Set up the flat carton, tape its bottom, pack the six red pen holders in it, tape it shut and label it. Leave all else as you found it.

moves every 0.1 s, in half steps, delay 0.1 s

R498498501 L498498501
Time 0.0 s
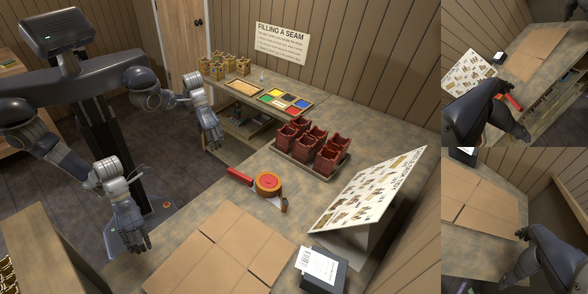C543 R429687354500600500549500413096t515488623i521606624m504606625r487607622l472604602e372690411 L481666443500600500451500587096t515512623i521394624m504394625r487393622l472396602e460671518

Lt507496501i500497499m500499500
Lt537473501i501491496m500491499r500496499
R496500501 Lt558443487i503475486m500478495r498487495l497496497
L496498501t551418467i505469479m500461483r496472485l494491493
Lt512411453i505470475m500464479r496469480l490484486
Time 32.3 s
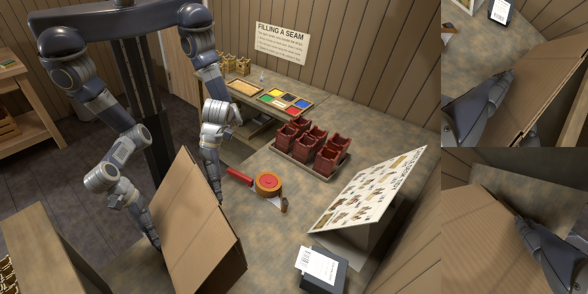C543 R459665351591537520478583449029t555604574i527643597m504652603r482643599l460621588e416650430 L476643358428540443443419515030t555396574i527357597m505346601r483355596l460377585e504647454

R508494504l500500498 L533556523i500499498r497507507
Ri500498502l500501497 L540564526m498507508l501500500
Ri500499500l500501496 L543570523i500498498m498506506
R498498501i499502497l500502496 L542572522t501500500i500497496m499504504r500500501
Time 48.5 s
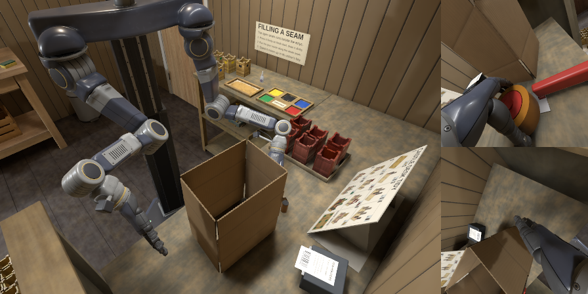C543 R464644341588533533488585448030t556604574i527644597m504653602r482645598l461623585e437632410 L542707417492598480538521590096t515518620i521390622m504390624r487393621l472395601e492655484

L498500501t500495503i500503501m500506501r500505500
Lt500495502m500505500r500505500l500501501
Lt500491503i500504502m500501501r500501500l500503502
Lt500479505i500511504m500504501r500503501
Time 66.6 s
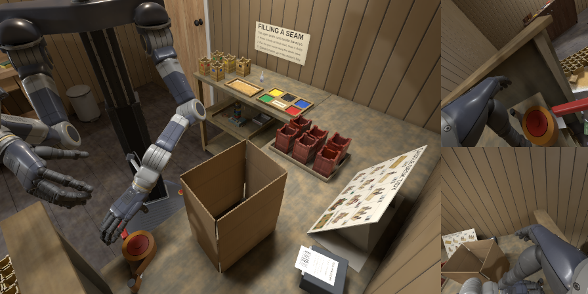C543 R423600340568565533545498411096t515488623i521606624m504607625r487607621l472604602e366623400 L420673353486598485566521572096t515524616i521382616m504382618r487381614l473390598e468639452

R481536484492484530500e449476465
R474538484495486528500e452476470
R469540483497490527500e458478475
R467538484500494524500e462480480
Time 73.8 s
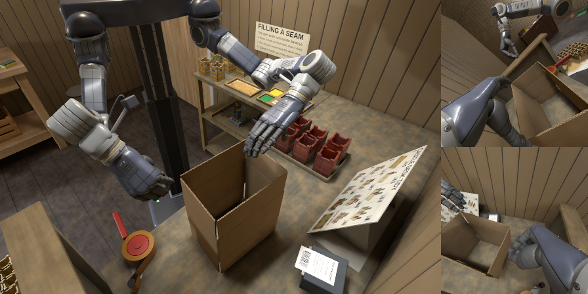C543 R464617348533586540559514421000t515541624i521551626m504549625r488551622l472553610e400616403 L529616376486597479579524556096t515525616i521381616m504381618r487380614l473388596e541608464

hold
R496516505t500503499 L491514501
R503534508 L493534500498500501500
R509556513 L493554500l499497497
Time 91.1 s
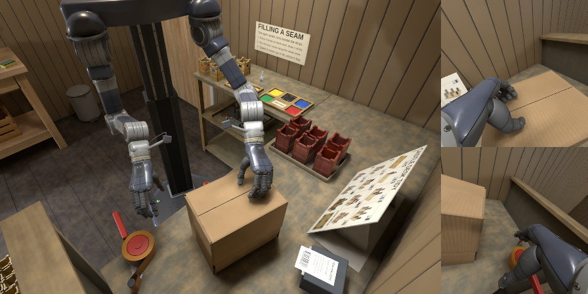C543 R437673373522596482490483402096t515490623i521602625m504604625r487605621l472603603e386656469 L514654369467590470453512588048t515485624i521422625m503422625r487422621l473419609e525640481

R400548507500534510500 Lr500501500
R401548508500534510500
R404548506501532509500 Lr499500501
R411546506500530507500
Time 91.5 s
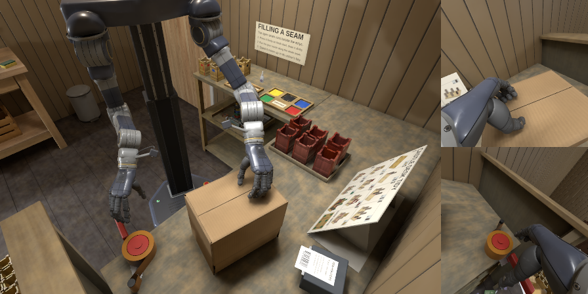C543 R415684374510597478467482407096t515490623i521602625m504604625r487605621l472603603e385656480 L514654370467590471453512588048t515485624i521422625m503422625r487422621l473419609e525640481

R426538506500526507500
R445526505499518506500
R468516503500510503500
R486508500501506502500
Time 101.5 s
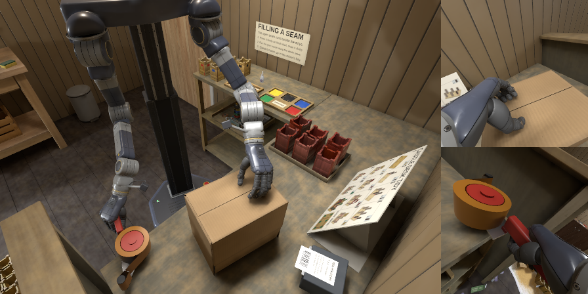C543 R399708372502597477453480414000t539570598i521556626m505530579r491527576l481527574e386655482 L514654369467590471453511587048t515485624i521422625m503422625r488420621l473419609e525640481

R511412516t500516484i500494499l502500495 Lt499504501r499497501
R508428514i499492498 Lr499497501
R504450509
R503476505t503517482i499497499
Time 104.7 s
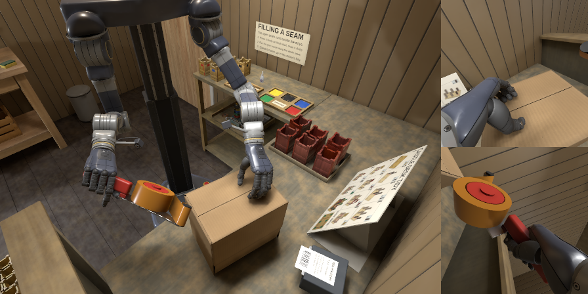C543 R415634349479565427559449438000t549572597i523556625m505530579r492527576l482528574e388656463 L514654369467590470453512588049t515486624i521422625m503422625r487421621l473419609e525640481

R510448483484466526500e486494456
R512448482484466526500e482492447 Lt499500501e504496499
R509450481485466528500e484488445 Lr499502501
R512450482485466528500 Lt499500501
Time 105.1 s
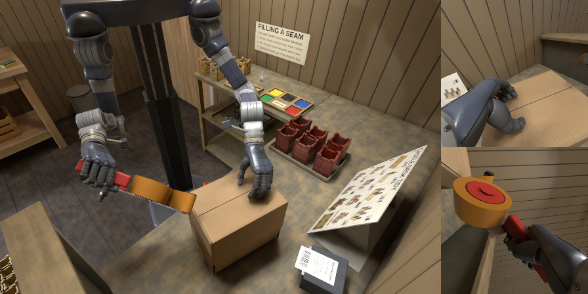C543 R418623344486550415583459462000t549572597i523556625m505530579r492527577l482528574e385655453 L514654369468590470453512587049t515485624i521422625m503422625r488421622l473419609e525639481

R510450483484466526500
R512452482486466525500 Lt499499500
R513454481487466526500 Lr499501500
R522460480485466528500
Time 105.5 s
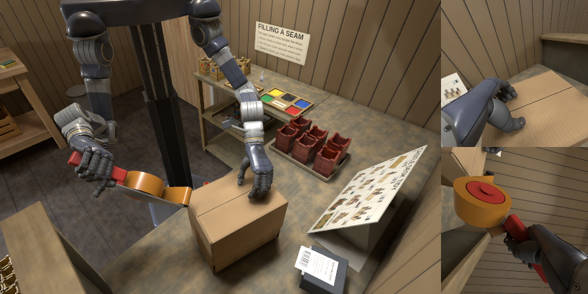C543 R421612340499537407597477489000t549572596i523556625m505530579r492527577l482528574e379650440 L514654369468590470453512587049t515485625i521422625m503422625r487421622l473419609e525639481

R530470477485466528500
R542482473485466528500 Lr500502500
R551492472485468528500
R558498472487468526500
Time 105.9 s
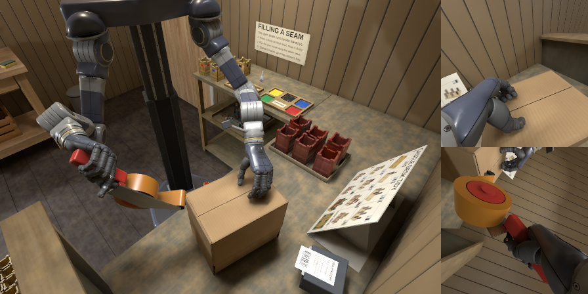C543 R431608333515527405599500516000t549572596i523556625m506530579r492527577l482528574e375643428 L514654369467590471453512588049t515485625i521422625m503422625r487421622l473419609e525639481

R558498472487466526500
R557498470486466529500 Lt499499500r500502500
R556498468486466529500
R557500470485468528500
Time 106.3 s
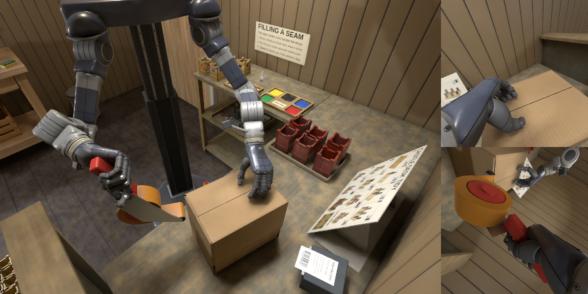C543 R444608327534521408589524539000t549572596i523556625m506530579r492527577l482528574e375633416 L514654369467590471453512587049t515485625i521422625m503422625r488421622l473419609e526639481

R554498472487470526500
R544498479489476522500 Lt499498499r499503500
R530496484491482516500
R519498492497488510500
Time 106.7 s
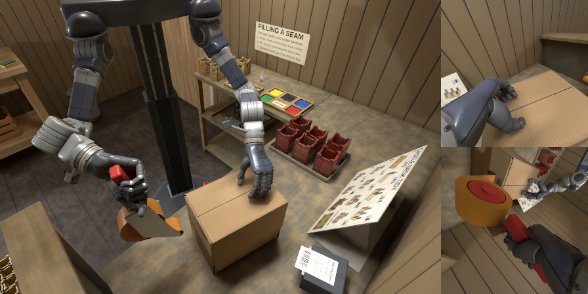C543 R455608321548519414575542551000t549572596i523556625m506530579r492527577l482528574e379623407 L514654369467590471453512588049t515485624i521422625m503422625r488421621l473419609e525639481

Lt499498500
R501498502502500503500
R500498503
R500498503504500502500
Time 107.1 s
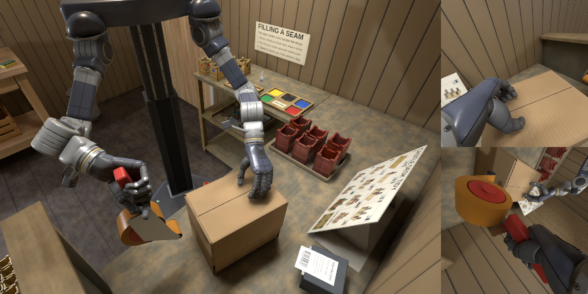C543 R456608321549520415573544552000t549572596i523556625m506530579r492527577l482528574e380622406 L514654369468590470453512588048t515485624i521422625m503422625r487421622l473419609e525639481

hold
Lr500503500
R497498502 L496514501
R491498501 L492514499 B500501502
R486498500501502502500 L484514499504502502500 B501502504
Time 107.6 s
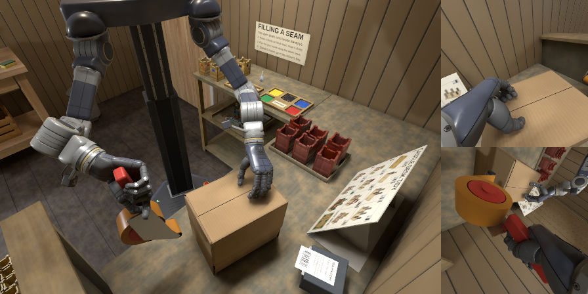C543 R455608321549521415573544553000t549572596i523556625m506530579r492527577l482528574e380621406 L514654369468590470453512587048t515485624i521422625m503422625r487421621l473419609e525639481

R478498500 L478514496504504502500t499498501 B502503506
R473498499501504502500 L473514492501504502500 B502504507
R466498500501504502500 L469514490501504502500 B502505509
R460496501501504502500 L462514490501506502500 B503506511
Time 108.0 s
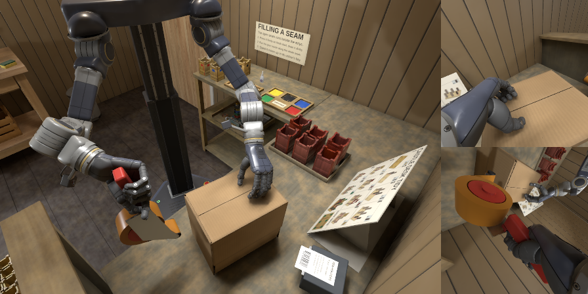C543 R455608321549521415573544553000t549572596i523556625m506530579r492527577l482528574e381623406 L514654369467590471453512587049t515485625i521422625m503422625r487422621l473419609e527639481

R451498500503506500500 L455514488503506500500r500502500 B503507513
R447498498503506500500 L450514484503506500500 B503508514
R442498497501506502500 L447514483501508502500 B504509515
R436498499501506502500 L441514482501508502500t499498499 B504509517
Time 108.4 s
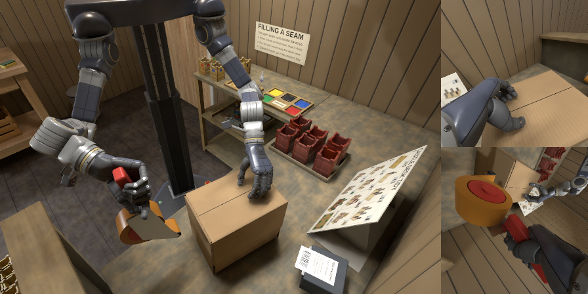C543 R455608321549521415573543553000t549572596i523556625m506530579r492527577l482528574e383624406 L514654369467590471453511588048t515485625i521422625m503422625r487422621l473419609e529638481

R432498497501508502500 L437514480501508502500 B504510518
R427498497501508502500 L432514479500508500500e488490472 B504511520
R423498498501508502500 L429514479501508502500r500501501 B505512521
R421498499503510500500 L429514479501510502500t500499500 B505512521
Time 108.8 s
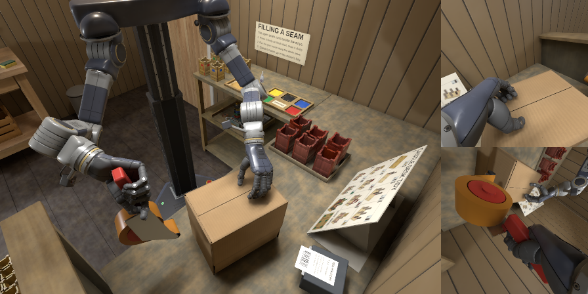C543 R455608321549521415573544553000t549572596i523556625m506530579r492527577l482528574e389626406 L514654369467590471453511588048t514484624i521422625m503422625r488422621l473419609e534636481

R417498497503510500500e464506515 L426514478501510502500 B506512522
R416498498501510502500e461504515 L422514476501510502500 B506512523
R413498498501510502500 L421514475503510500500 B505513523
R410498497501508502500 L420514476503510500500r499500501 B505513523
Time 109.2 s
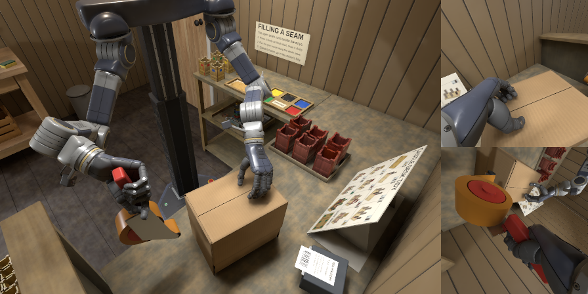C543 R455608321548521415573544552000t549572596i523556625m506530579r492527577l482528574e394628407 L514654369467590471453512588048t515484624i521422625m503422625r488422621l473419609e538634481

R411496499501508502500 L418514477501510502500 B506513524
R411496499501510502500 L418514477502510503500 B506513524
R412498496501510502500 L420514476502510503500r500500501e476482463 B505513524
R413498498503510500500 L421514477501510502500 B505513524
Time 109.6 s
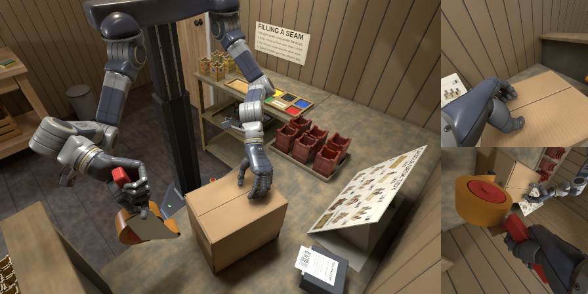C543 R455608321549521415573544553000t549572596i523556625m506530579r492527577l482528574e401629407 L514654369467590471453511588047t514484624i521422625m503422625r487422622l473419609e542630481

R414498499503510500500 L421514477501510502500t501500500r500499501 B505513523
R416498498501510502500 L423514478502510503500 B506512522
R419498496501510502500 L426514478502510503500t500501501 B505512522
R422498496501508502500 L429514479501510502500t500501501 B505512521
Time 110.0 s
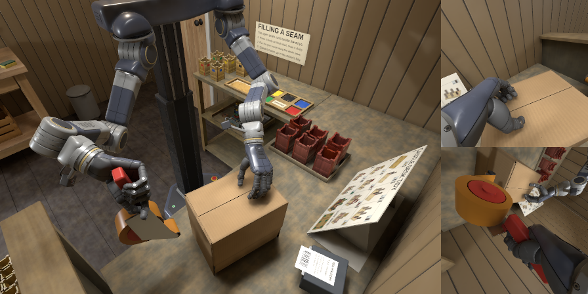C543 R455608321548521415573544553000t549572596i523556625m506530579r492527577l482528574e408629408 L514654369467590471453511588047t515484624i521422625m503422625r488422622l473419609e543627481

R426498498501508502500 L430514480501510502500t500501501 B505511520
R430496500501508502500e472494509 L434514483503508500500 B505510519
R436498499503506500500e474494508 L439514482503508500500t500502500 B504509518
R440498498503506500500e477494506 L445514485501506502500r499498500 B504509516
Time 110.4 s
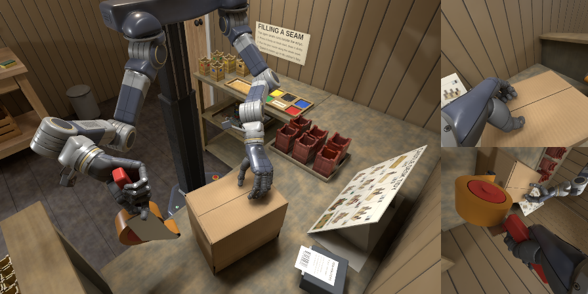C543 R455608320549521415573544553000t549572596i523556625m506530579r492527577l482528574e413628408 L514654369468590471453511588047t515484625i521422625m503422625r488422622l473419609e544624481

R444496497501506502500e482494505 L449514487501506502500 B503508515
R451496500501506502500e485494506 L453514489501506502500 B503508513
R457498501e486494505 L459514490501506502500t501502500 B503507512
R464498501501504502500e488496504 L465514492t501503500 B503505510
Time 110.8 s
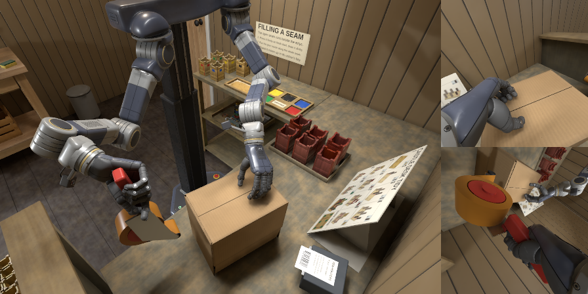C543 R455608320549521415573544553000t549572596i523556625m506530579r492527577l482528574e417627409 L514654369467590471453511588047t515483624i521422625m503422625r487421621l473419609e544622482

R470496499501504502500e490496502 L471514493501502502500r500498501 B502504508
R476498500e492496503 L478512496501502502500 B501504506
R483498500503502500500e494496502 L483512497t501503500 B501503505
R491496504 L488512501
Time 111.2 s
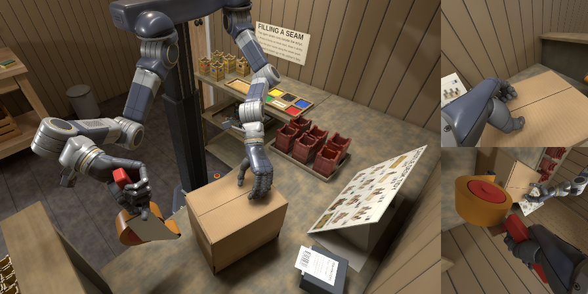C543 R455608320549521415573544553000t549572596i523556625m506530579r492527577l482528574e419626409 L514654369467590471453511588048t515484624i521422625m503422625r488422621l473419609e544621482

R497496502 Lr499497501
hold
L497512502503502500500
hold
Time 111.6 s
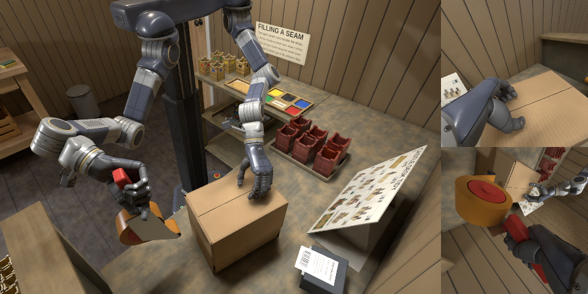C543 R455608320549522415573544553000t549572596i523556625m506530579r492527577l482528574e419626409 L514654369467590470453512587048t515485624i521422625m503422625r488422621l473419609e544621482

Lt500503501
Lt499503501
R500498503500500500500
Lr499496502
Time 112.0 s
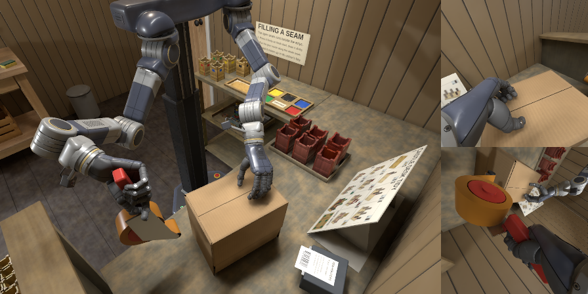C543 R455608320549521415573544553000t549572596i523556625m506530579r492527577l482528574e419626409 L514654369468590471453511588048t516485625i521422625m503422625r487422621l473419609e544620482

hold
L497514502501500502500t499503500
R502500503 L500500503500500500500
R510504508 Lr500495501
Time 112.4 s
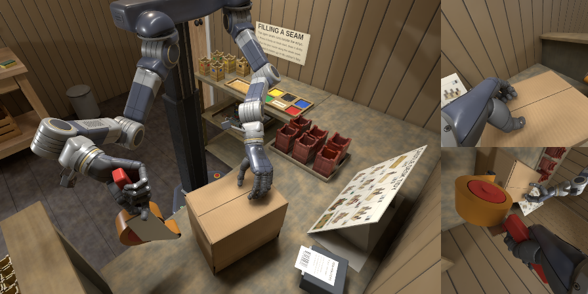C543 R455608320549521415573544553000t549572596i523556625m506530579r492527577l482528574e419627409 L514653369468590471453512588048t515485625i521422625m503422625r487421622l473419609e544620482

R521510512500498503500 L502506503
R530516518497498502500 L502512506r500497500
R538520522497498502500 L503516508502500503500r500498500
R543520523497498502500 L503516508t499502500
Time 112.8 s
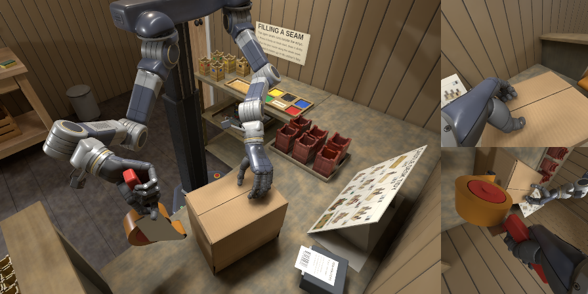C543 R461612323550519415572545553000t549572596i523556625m506530579r492527577l482528574e422631412 L514653369467590471453511588048t516485625i521422625m503422625r488419622l473419609e544621482

R543516523497498502500 L505516507r499499500
R540508523 Lr499500500
R537502521 L503514505
R533496519501500502500 Lt498502499r498501500
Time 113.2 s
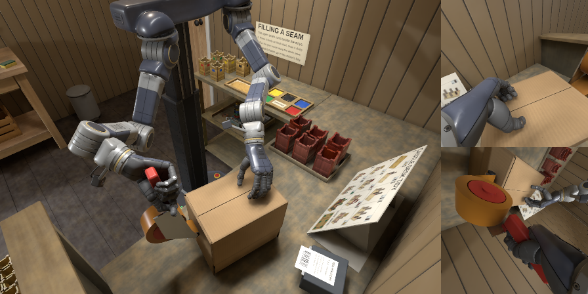C543 R470615327550518415571547552000t550572596i523556625m506530579r492527577l482528574e426636416 L514654369467590471453511588048t516485625i521422625m503422625r488419622l473419609e544621482

R528492519 Lt497502499
R520486515 Lt497502500r498502500
R515480511t496516483
R510470508t495516484
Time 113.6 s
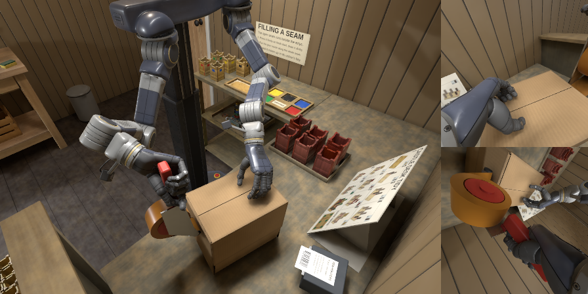C543 R474613330550518415570549552000t550572595i523555625m505531580r491527578l481529575e427636415 L514654369467590471453511588049t515486624i521422625m503422625r488419621l473419609e544621482

R506464505i500496498 Lr499502500
R503460505 Lt498501500r499503500
R503460505t495516484i501498499
R505462507503500498500
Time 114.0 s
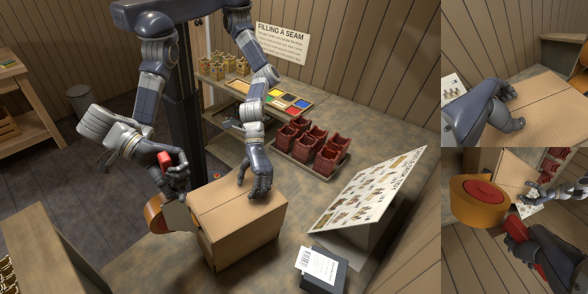C543 R474605330550518415570550552000t549572596i523553624m505531580r491527577l481529575e426633412 L514654369467590471453511588049t515486624i521422625m503422625r487420621l473419609e544621482

R507464507502500499500 Lt497500500r499503500
R510468508502500499500
R511476509501500502500t498517482 Lt497499500r499504501
R515486511501502504500t499518481
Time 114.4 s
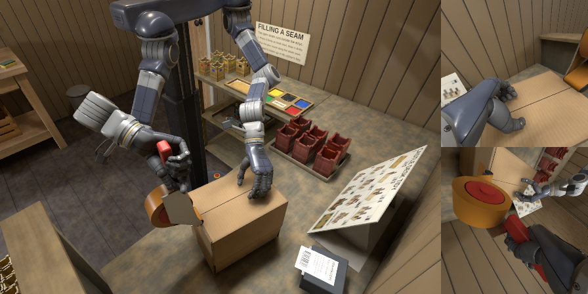C543 R476599331550518415569551552000t549572596i524554624m505530580r491527577l481528574e426630409 L514654369467590471453511588050t515486624i521422625m503422625r487420621l473419609e544621482

R522494514499502506500i500497499
R529498517497500507500t498517481e501502502 Lt497498500
R534500520495500511500 Lr499504500
R535502522495500511500
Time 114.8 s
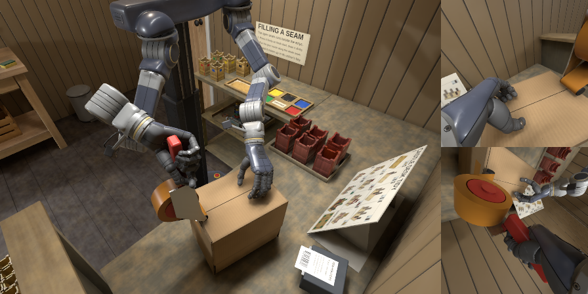C543 R482599334548519415567556550000t550573595i524555624m506530580r492527577l482528575e427630409 L514654369467590471453512588050t515486625i521422625m503422625r487421622l473419609e544621482

R539502524495500511500
R543504526496500512500 Lt497497500
R547506526496500512500
R551506528495500511500
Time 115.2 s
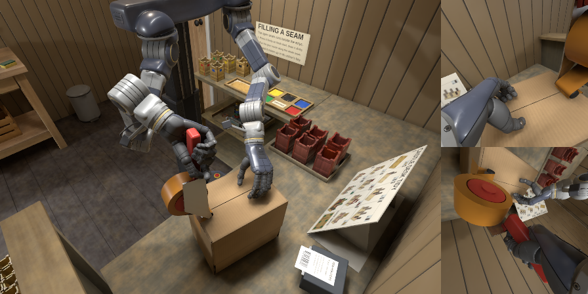C543 R491599339547519414562563547000t550573596i524554624m505530580r492527577l482528575e429630408 L514654369467590471453512588049t515485625i521422625m503422625r487420622l473419609e544621482

R553508527497500510500
R550508526496500508500 L503512505r499505499
R547508526496500508500 L503506505t497497499
R538508520 L503496508r499505499
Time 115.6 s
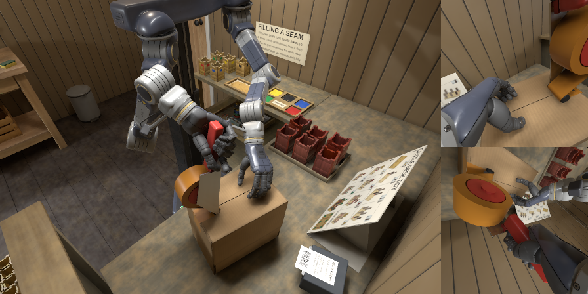C543 R501599345545519413557569545000t550573596i524554624m505530580r492527577l481529575e433629406 L514654370467590471453511588047t515484625i521422625m503422625r487422621l473419609e544621482

R529508517498500501500 L498486511499502498500
R519508513498500501500 L487478519491506494500t501501500r500501500
R515506511 L473480531485510489500t502502500r501497501
R511506509 L458492544476516480500
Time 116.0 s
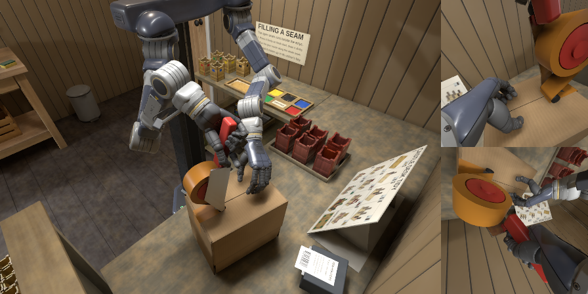C543 R506599347545520413555571544000t550573595i524554624m505530580r491527577l481529575e435629405 L512651373470590467458518589047t513483624i521422625m503422625r487424621l473419609e546624486

R511506509499500498500 L447504554470520475500
R511506509 L441514558467522474500r500499500e503554557
R511506509 L444522556470522475500r500499500
R513508508500500500500 L456532545476518480500
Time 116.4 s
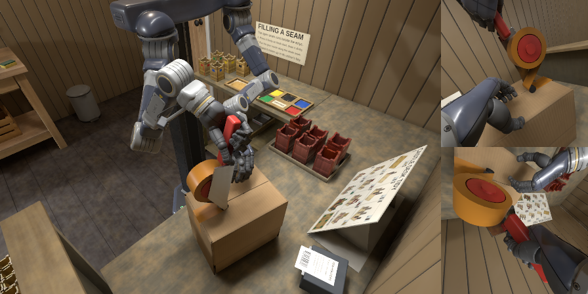C543 R508599348545519413554571544000t550573595i524554624m505530580r491527577l481529575e436628405 L501652383480586453475542587048t514484624i521422625m503422625r487422622l473419609e547633495

R512508506 L469538532482512485500
R509506506 L483534517490506492500
R509506506 L491528509496504498500
R506506505 L498520504
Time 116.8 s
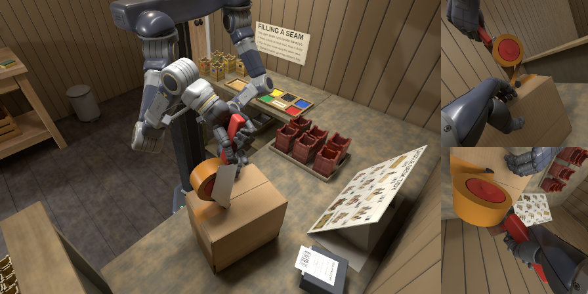C543 R511600349545520413554572544000t550573595i524554624m505530580r491527577l481529575e438628404 L495659388484581444487555583048t514484624i521422625m503421625r487420622l473419609e543642505

R505506504499500498500 L500522503m501501501
Lm501503501
Lm501504501r500504500
Lm501505501
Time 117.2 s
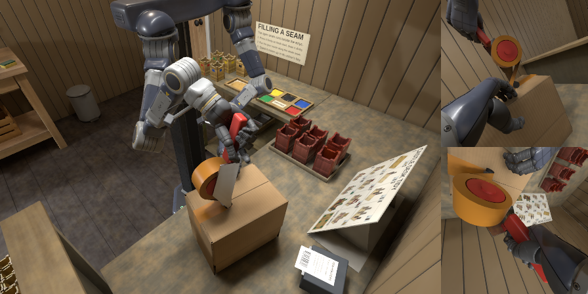C543 R511599350545519413553573543000t550573595i524554624m505530580r491527577l481529575e438628404 L496660389484580443487556582050t514484624i521422625m504418625r487418622l473419609e543643506

Lm501506501r500505499
R503506500 Lm500507501r500506499
R509506506
R521506512 Lm500508500r500506499
R533506519500500497500 Lm500508500
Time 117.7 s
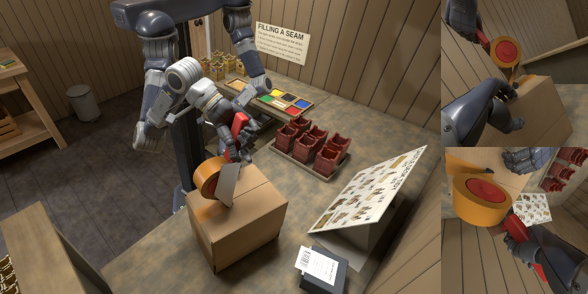C543 R514599351545519413553573543000t550573595i524554624m505530580r491527577l481529575e439628404 L496659389484580442487556582049t514484624i521422625m504419626r487420621l473419609e542643506

R543508523498498497500 Lm500509500r500506500
R550508526
R555508530497500500500 Lm500510499
R557510529496500501500
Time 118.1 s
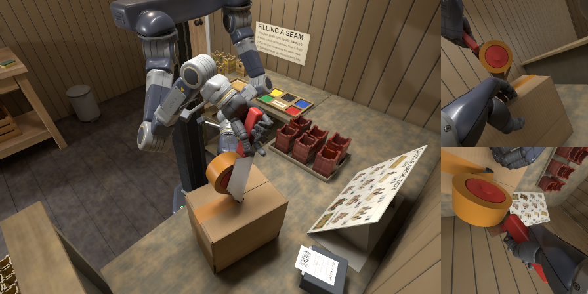C543 R524600357545518413552574542000t550573595i524554624m505530580r491527577l481529575e445627403 L496659389484580442488556582049t514484624i521422625m504419626r487421622l473419609e542643506

R557510529497500502500 Lm500510499
R555512530496500505500
R555512530496500505500
R554512528496500505500 Lm500511498
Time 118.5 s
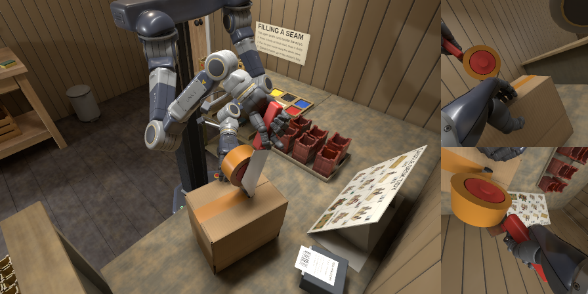C543 R536600364545517412548579540000t550573595i524554624m505531580r491527578l481529575e453624400 L496659388484580442488556582049t514484624i521422625m504420626r487421621l473419609e542643505

R553512527495500506500t496516483
R549514524493500507500
R543516523496500508500t495516484 Lm500511498
R539516521496500508500
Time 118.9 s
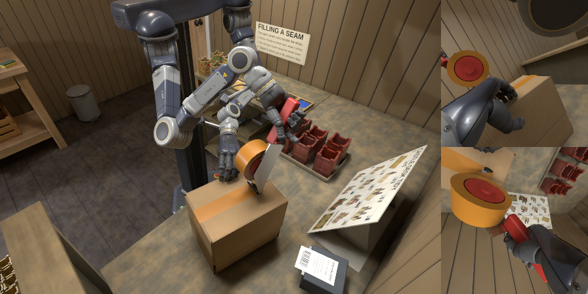C543 R546602369544517412541584536000t550572596i524554624m505531580r491527577l481529575e462620399 L496659388484580442488556582048t514484624i521422625m504421626r487422621l473419609e542643505

R537518518494500509500 Lm500511498
R534518518492500510500
R534518518494500509500
R534516518494500509500 Lm500512498r500503500
